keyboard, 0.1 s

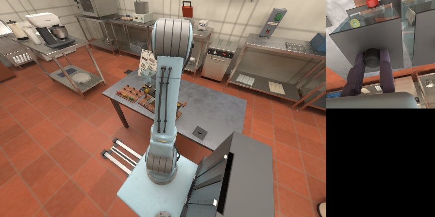R 48 431 623, 1 100 0, -77 0 64, 24. Base. Camera 777, 0 76 65, 100 0 0

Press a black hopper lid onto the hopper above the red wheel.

> r3 x23
